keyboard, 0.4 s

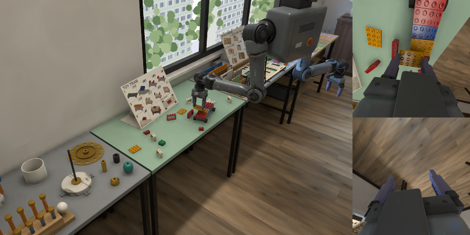R 1166 1003 1899, 0 100 0, 33 0 -94, 94. L 154 983 1657, 0 100 -1, 87 0 -50, 56. Base. Camera 1080, 0 54 84, 100 0 0

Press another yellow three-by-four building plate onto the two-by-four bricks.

L> d53 f6 w52 q3 x10
